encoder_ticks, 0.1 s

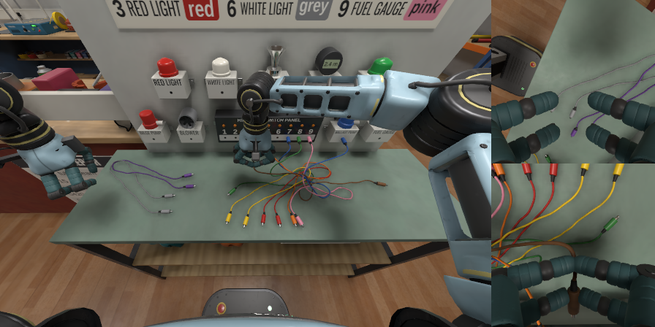R joints 110 18 -105 90 -71 83 159, 468 -25 127, 1 -1 -100, 2 100 -1, 0, tips 19 -4 108, 19 7 108, -19 12 108, -19 -11 108. L joints 142 89 -123 120 -80 107 60, 363 383 175, -1 0 -100, 88 47 0, 25, tips 19 20 109, 19 -21 109, -19 -21 109, -19 21 109. Torso joints 645. Base. Head 0 48. Camera 132 1 503, 67 0 -75, 0 -100 0
3302,2253,859,3070,1235,2989,3860,0,19,-4,108,19,7,108,-19,12,108,-19,-11,108,3664,3062,654,3409,1143,3263,2731,25,19,20,109,19,-21,109,-19,-21,109,-19,21,109,645,0,0,2048,2047,2595

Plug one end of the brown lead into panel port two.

3265,2116,863,2902,1233,2981,3864,0,19,3,103,19,-5,99,-19,0,100,-19,1,100,3664,3062,654,3409,1144,3262,2733,25,19,20,109,19,-20,109,-19,-20,109,-19,20,109,645,0,0,2048,2046,2594
